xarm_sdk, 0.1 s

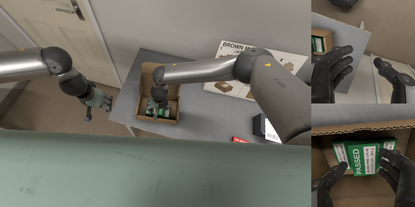R 434 3 61, 11 -1 -99, 9 100 0, 61, tips 0 -40 145, 23 38 147, 0 38 147, -23 38 147. L 370 267 205, 12 -1 -99, -1 100 -1, 40, tips 0 30 145, 23 -28 146, 0 -28 147, -23 -28 146. Base. Head 3 66. Camera 115 6 822, 41 2 -91, 5 -100 0
right.set_servo_cartesian([434.2, 3.5, 61.2, 179.9, 6.1, 174.7])
right.set_gripper_position(409)
right.move_thumb(0.0, -40.0, 145.1)
right.move_index(23.0, 38.2, 146.7)
right.move_middle(0.0, 38.4, 146.8)
right.move_ring(-23.0, 38.2, 146.7)
left.set_servo_cartesian([370.1, 267.3, 205.5, -179.3, 6.8, -179.5])
left.set_gripper_position(269)
left.move_thumb(0.0, 29.9, 145.0)
left.move_index(23.0, -28.0, 146.4)
left.move_middle(0.0, -27.8, 147.0)
left.move_ring(-23.0, -27.7, 146.4)
base.move(0.0, 0.0, 0.0)
head.move(3.1, 65.5)

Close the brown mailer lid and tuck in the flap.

right.set_servo_cartesian([422.5, 0.7, 101.4, 179.9, 6.1, 174.7])
right.set_gripper_position(416)
right.move_thumb(0.0, -40.2, 145.1)
right.move_index(23.0, 38.7, 146.7)
right.move_middle(0.0, 38.6, 146.8)
right.move_ring(-23.0, 38.7, 146.7)
left.set_servo_cartesian([369.9, 267.2, 205.7, -179.3, 6.8, -179.5])
left.set_gripper_position(267)
left.move_thumb(0.0, 30.1, 144.6)
left.move_index(23.0, -28.1, 146.4)
left.move_middle(0.0, -27.6, 147.1)
left.move_ring(-23.0, -28.0, 146.4)
base.move(0.0, 0.1, 0.0)
head.move(3.0, 65.4)
